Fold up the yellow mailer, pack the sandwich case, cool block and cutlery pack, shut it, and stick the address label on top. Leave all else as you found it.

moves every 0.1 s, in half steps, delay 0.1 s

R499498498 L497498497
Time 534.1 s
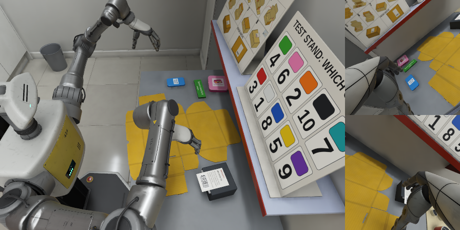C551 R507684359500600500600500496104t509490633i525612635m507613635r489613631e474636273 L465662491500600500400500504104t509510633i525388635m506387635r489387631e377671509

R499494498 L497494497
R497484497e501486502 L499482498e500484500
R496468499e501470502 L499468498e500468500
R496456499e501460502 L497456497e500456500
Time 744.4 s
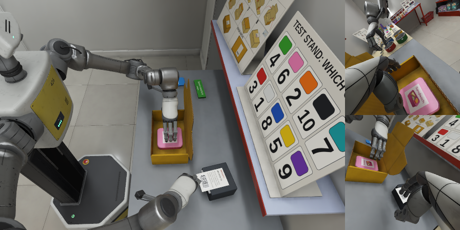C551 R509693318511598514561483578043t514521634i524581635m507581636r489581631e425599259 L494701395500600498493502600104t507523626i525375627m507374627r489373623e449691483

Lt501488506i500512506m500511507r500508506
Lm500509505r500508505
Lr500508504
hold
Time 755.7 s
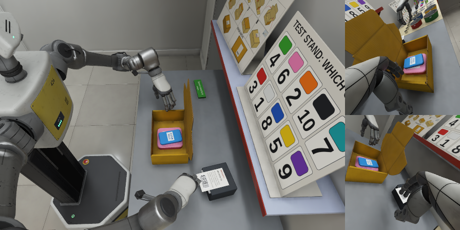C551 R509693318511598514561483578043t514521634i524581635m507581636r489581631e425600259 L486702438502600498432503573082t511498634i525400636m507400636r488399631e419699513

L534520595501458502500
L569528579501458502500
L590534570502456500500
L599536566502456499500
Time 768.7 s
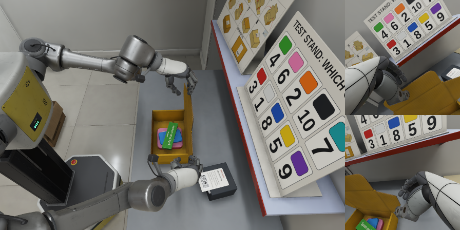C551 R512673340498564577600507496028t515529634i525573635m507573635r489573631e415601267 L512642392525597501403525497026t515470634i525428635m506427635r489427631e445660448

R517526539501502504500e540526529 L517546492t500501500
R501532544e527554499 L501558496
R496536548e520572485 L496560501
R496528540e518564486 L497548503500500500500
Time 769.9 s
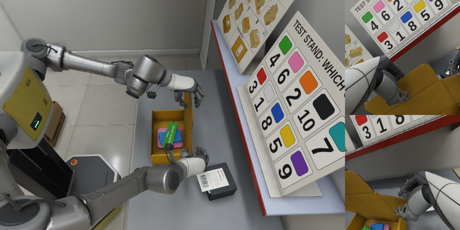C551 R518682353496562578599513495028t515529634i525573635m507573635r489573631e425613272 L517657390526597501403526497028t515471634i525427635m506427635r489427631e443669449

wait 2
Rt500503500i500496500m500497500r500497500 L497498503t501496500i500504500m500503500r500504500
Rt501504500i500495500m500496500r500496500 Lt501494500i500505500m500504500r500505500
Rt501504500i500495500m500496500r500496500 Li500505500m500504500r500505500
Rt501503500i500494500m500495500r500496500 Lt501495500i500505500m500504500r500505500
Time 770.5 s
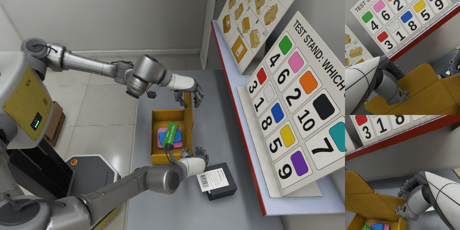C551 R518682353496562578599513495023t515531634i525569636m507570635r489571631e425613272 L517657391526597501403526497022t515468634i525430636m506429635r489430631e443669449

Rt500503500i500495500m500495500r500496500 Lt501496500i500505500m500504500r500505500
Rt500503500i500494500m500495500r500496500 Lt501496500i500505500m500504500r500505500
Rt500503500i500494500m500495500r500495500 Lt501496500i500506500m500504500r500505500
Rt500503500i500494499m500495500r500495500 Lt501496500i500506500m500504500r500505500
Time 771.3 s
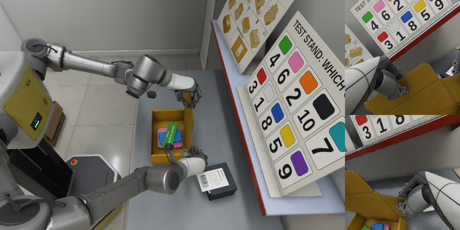C551 R518682353496562578599513495003t517538634i525556635m507558635r489560631e425613272 L517657391526597501403526497002t517460635i525443636m506439635r489442632e443669449

Rt501512496i499495498m499497498r500498499 Lm500505500
Rt503526489i497488494m499494496r500496498 Lt502485496i498507498m500502499r500503499
Rt504536482i496482491m499491494r500494497 Lt503471489i497515494m500504496r500504499
Rt504534482 Lt505462481i496521490m499508494r500505498
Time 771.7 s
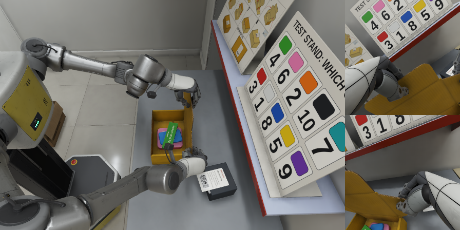C551 R518682353496562578599513495000t517540634i524554634m506557635r489558631e425613272 L517657391526597501403526497000t517460634i525444635m506443636r489442631e443669449

R495500505t504534483i496482491m500489495 L495498503500500492500t504465482i495521489m499510494r500507497
R491500504500504498500t504534483r500495498 L489500501500500477500t504465482i495522489
R489500503499506496500t503533483e491556471 L485500502500500467500t504466483
R487498501499506496500t504534483i495482491e490550475 L485502500501500463500t504465482r501507497
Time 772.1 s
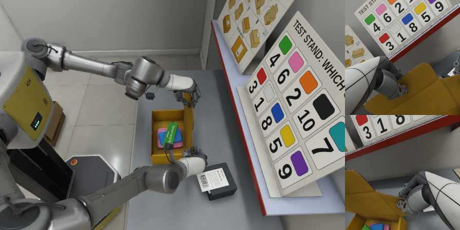C551 R518683353497562578599512494000t517542633i525554634m508556635r489558631e424616269 L517658391533594501406533497000t517457634i525444635m506443634r488442632e442672451

R489500503499506496500t504534483e491546479 L485504502502500461500t504465482
R491500504501506496500t504534483 L483506502502500461500t504465482
R491500504501506496500t503533483 L479508503499498463500t504465482r500508496
R491500504501506496500t503533483m497490494 L473510501499498463500t504465482
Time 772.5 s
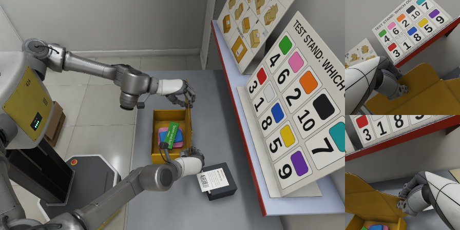C551 R517682353503563578599509489000t517542633i525554635m508556635r488557631e421627264 L515658390557582502418557498000t517457634i524444635m506443635r489442632e438680458

R491498502501504496500t503533483 L469512500502500461500t503465482
Rt503534483 L469514500502500461500t503465482e476536531
R497498503500500500500t503534483 L469516500502500461500t503466482e476534531
Rt503534482 L471518501500500461500t503466482e473534526
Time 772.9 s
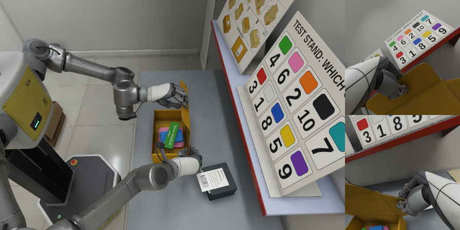C551 R516682353507562578599506486000t517541634i524553634m505556635r488558631e420632261 L509659390577564502436577498000t517457634i524444635m506443635r488441632e433689463

Rt503534482 L471522501500500461500t503466483e474534522
R498498501t503534483 L471524501501498463500t503466483e474532520
Rt503535483i496484492 L473530501501498465500t503467483m500510495e477528519
Rt503535482 L475536500500500467500t502467483
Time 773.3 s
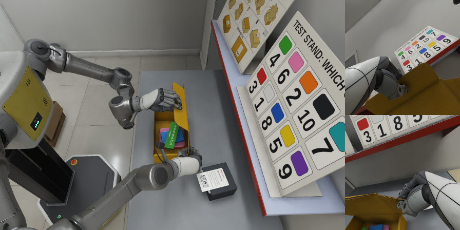C551 R516683353507562578599506486000t517540634i524552634m505556635r488559631e420632261 L504662390591541503459591499000t517456634i524444636m506443635r488442632e428695469

Rt503535482i496486493 L483534502500500475500t502467483
Rt503536482m500490495r500493497 L492522500t502467484
Rt503536482i495487493 L498508501500500498500t502467483
Rt503536482 Lt502467483m499509495
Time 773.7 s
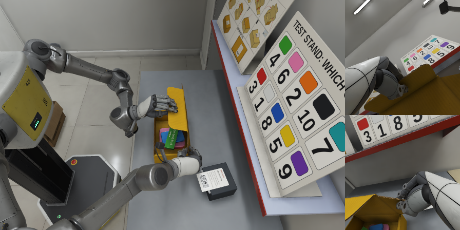C551 R516683353507562578599506486000t517540634i527551634m505556635r488559632e420632261 L501667390597524503476597499000t517456634i524444636m507443635r488443631e425699471

Rt503536482r501493497 Lt502467483
Rt503536482i497486493 L496510501498500500500t500482493i498512495m499505498r500503499
Rt503536482 L491518502499500496500t500500501i500501500m501500500r500500501
Rt503536482 L489526501500500494500t500501500i500499500r500499500
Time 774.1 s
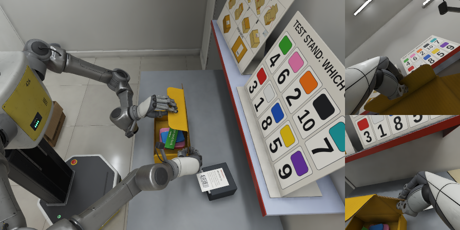C551 R516683353507562578599506487000t517540634i523552634m505556635r489559632e420632261 L500667390597523503477597499000t517457634i524443636m506443635r488443631e424699471

Rt502536482 L489528501500500492500m500499500
Rt502535482 L489526501500500492500t500501499i499501499r500500499
Rt502536482 L492526500500500494500i499501499m499501499r500500499
Rt502536482 L494528500500500494500t499505500i499498498m500498498r500496499
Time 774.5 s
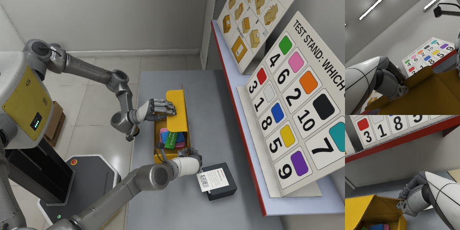C551 R516683353507562578599506487000t517540634i522552634m505556635r489559632e420632261 L499672390598517503483598499003t517458634i525439637m507439636r488440632e422702472

Rt502536482 L496528501500500494500t499508500i500491499m500493498r500491500
Rt502535482 L500526502501500496500t498511500i500489498m500490498r501489499
Rt502535482 L503526503500500502500t498509500i500490497m499490498r501488499
Rt501535482 L505524503499500506500m499494499e498500500
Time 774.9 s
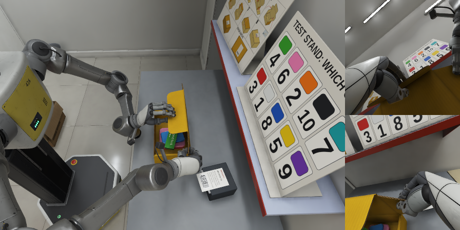C551 R516683353507562578599506487000t517540634i522552634m505556635r489559631e420632262 L498678390599513503487599500025t516467634i525426635m507426635r489428631e420704472

Rt501535482 L508522502500500508500r500496499
Rt501535482 L510520502500500508500i500503500m500502500
Rt501535482m500490494 L512520503499500510500i500505501m500505500r500501500
Rt501535483 L516520504499500510500i500506501m500507500r500504501
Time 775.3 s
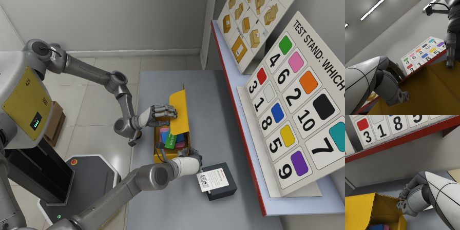C551 R516683353507562578599506486000t517541634i522553634m505556635r489558631e420632262 L500681390598517503483599499035t515471634i525421634m506419635r489422630e420704472

Rt500534483i498484492 L518518502499500510500i500507500m500508499
Rt500534483 L506508501i500506500m500509499r500504501
Rt500534483i497484492 L485490502500500498500i500505500m500508499
Rt500535483i495487494 L470476503500500494500i500504500m500506499
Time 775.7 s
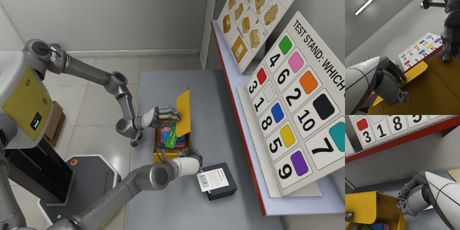C551 R516683353507562578599506486000t517541634i526553634m505555635r489557631e420632261 L502684390597522503478597499030t515471634i525426635m506425635r489426631e420704471

Rt500535483 L467468502500500494500i500503500
Rt500534483i496485493 L469464500500500498500e506496501
Rt500534483i499481490 L471460501501500504500e506494500
Rt499533483i498482491 L456460501499498512500i500501500e499502498
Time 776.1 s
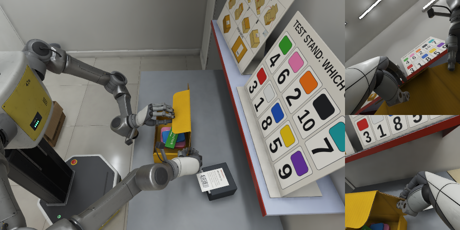C551 R516682353507562578599506486000t517541633i522554635m505556635r489557631e420632261 L496678390598519503481598499025t515471634i525429635m506430634r489427632e420705473

Rt499534483i494486493 L431460503498498522500m500498501e490512489
Rt499534483 L429464521493502529500i500499500e484518500
Rt499534483i497483491 L454472552481506534500i500498500m500497501e477516525
Rt499533483i499480490r500497499 L479484581472510536500i500498500e469512550
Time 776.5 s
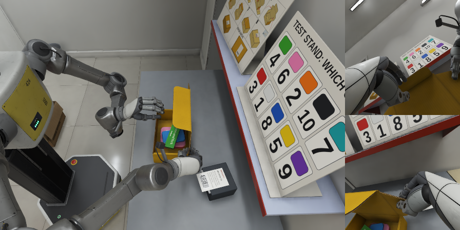C551 R516682353507562578599506486000t517542633i521555635m505556634r489556630e420632262 L484671391594534502466594497025t515471634i525430635m506429635r489427632e418706472

Rt499533483 L494490597466512537500e464506569
Rt499533483i497482491 L500492605464510536500i500499500e462500577
Rt498533483i497483491 L500492605464510538500e461492581
Rt498533483i496483492 L501492603464510538500e458484584
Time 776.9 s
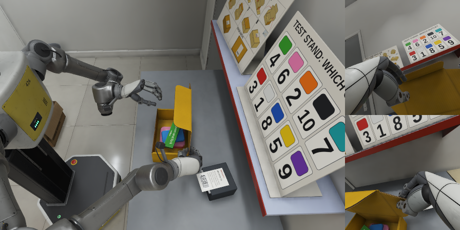C551 R516682353507562578599506486000t517542633i525554635m505556634r489556631e420632262 L482669410580557483440578481027t515471634i525428635m506427635r489427632e410708486

Rt498533483i496484492 L503492604465510539500
Rt498533483i497482491 L507494603468512537500
Rt498533483 L514498599468516537500
Rt498533483 L529504590472520538500e458444586
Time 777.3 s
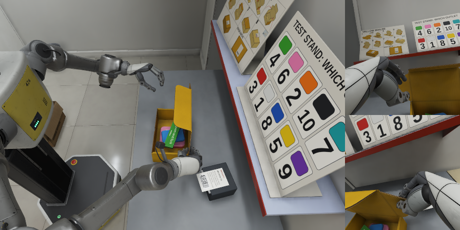C551 R516682353507562578599506486000t517542633i524555635m505556634r489556631e420632262 L482669431558570459419551471027t515471634i525427635m506427635r489427632e400703505

Rt498533483 L548510580476526537500
Rt497533483 L559512575476530537500
Rt497533483m501491495 L564514574476530537500
Rt497533483 L549508558481522528500
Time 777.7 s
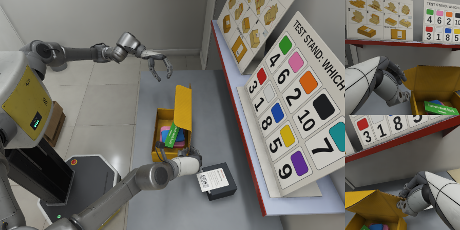C551 R516682353507562578599506486000t517542633i524554635m505556634r489556631e420632262 L490671447527573437404520482027t515471634i525427635m506427635r489427632e393689522

Rt497533483m500491496 L524500529491510512500
Rt497533483m499492496 L504498507
Rt497533483
Rt497532484
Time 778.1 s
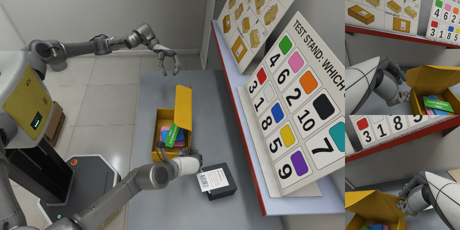C551 R516682353507562578599506486000t517542633i524555635m507556635r489557631e420632262 L496672455511569428401506491027t515471634i525427635m506427635r489427632e395681525

Rt497532484
Rt497532483
Rt496533483 L499500496
Rt496533483
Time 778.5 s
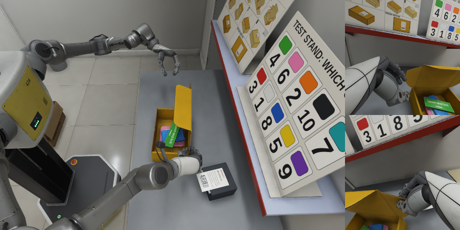C551 R516682353507562578599506486000t517542633i524555635m507556635r489557631e420632262 L496672454511569429401506491027t515471634i525427635m506427635r489427632e395682525

Rt496532484 L499500498
Rt496532484
Rt496532484
Rt496532484 L500498500500500502500
Rt496532484 L532498496496502507500
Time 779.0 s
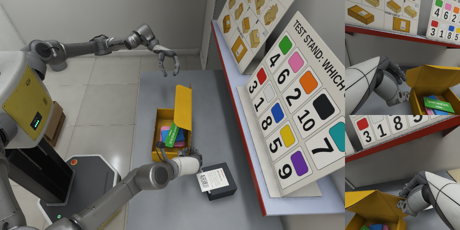C551 R516682353507562578599506486000t517542633i524555635m507556635r489557631e420632262 L496673454511569429401506491027t515471634i525427635m506427635r489427632e395682525

Rt496532484 L573498490491506512500
Rt496532484 L596498487490506516500
Rt496532484 L599500486489506518500
Rt496532484 L577506480493504513500
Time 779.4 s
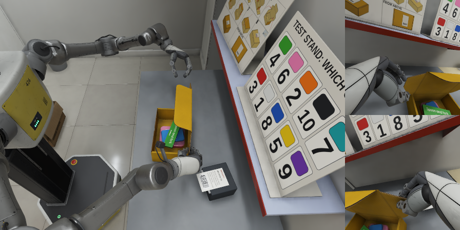C551 R516682353507562578599506486000t517542633i524555635m507556635r489557631e420632262 L512673452501565424400495495027t515471634i525427635m506427635r489427632e407678518

Rt496532484m499492496 L550514473494502507500
Rt495532484 L521522464497500503500
Rt495532484 L504530460
Rt495532484 L497534456
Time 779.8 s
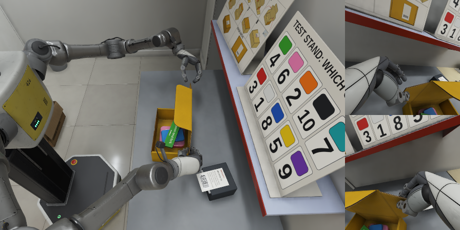C551 R516682353507562578599506486000t517542633i524555635m507556635r489557631e420632261 L521677445495562421401489498027t515471634i525427635m506427635r489427632e418676509

Rt495532484 L495532455
Rt495532484 L496522468
Rt495532484
Rt495532484
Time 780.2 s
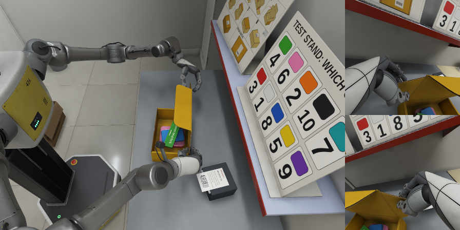C551 R516682353507562578599506486000t517542633i524555635m507556635r489557631e420632261 L521683437495562422401489497027t515471634i525427635m506427635r489427632e419681505

Rt495532484
Rt495532484
Rt495532484
Rt495532484
Rt494532484 L496496501
Rt494532484
Rt494532484r499497499
Rt494532484
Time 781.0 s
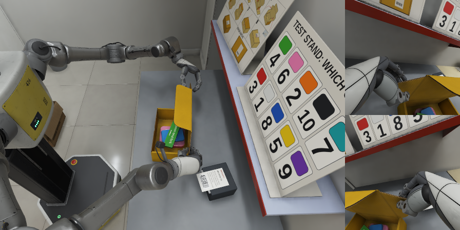C551 R516682353507562578599506486000t517542633i524555635m507556635r488557631e420632261 L521683438496562422401490497027t515471634i525427635m506427635r489427632e418681505

Rt494532484
Rt494532484 Lt500499500i500502500m500503500r500504500
Rt494532484 Lt501497500i500505500m500505500r500506500
Rt494532484 Lm500505500r500506500
Rt494532484 Lt500497501i500505500m500505500r500506500
Rt493532484 Lt500497501i500505500m500505500r500506500
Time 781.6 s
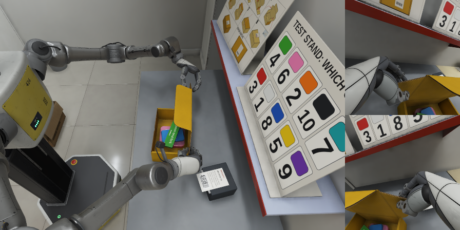C551 R516682353507562578599506486000t517542633i524555635m507556635r488557631e420632261 L521683438496562422401489497020t515468634i525432635m506432635r489433632e418681505

Rt493532484 Lt501497500i500505500m500505500r500506500
Rt493532484 Lt501495500i500505500m500505500r500506500
Rt493532484 Lt501495500i500505500m500505500r500506500
Rt493532484 Lt501495500i500505500m500505500r500505499
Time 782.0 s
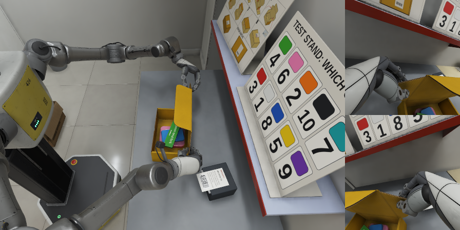C551 R516682353507562578599506486000t517542633i524555635m507556635r488557631e420632261 L521683438496562422401489497011t516465634i525437635m506438635r489440632e418681505

Rt493532484 Lt501495500i500505500m500505500
Rt493532484 Lt501495500i500505500m500504500
Rt492532484 Lt501489497i499505498m500502499
Rt492532484 Lt503476490i497511494m500506496r500504498
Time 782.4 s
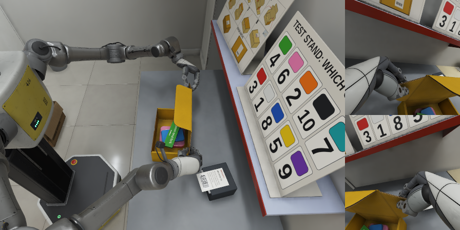C551 R516682353507562578599506486000t517542633i524555635m507556635r488557631e420632261 L521683438496562422401490497001t517461635i525443636m506443636r489443632e418681505

Rt492532484 Lt504465481i496517490m499510493r500506497
Rt492531484 Lt504466482
Rt492531484 Lt504466482i497519491m499511494
Rt492531484 Lt504466483m500511495
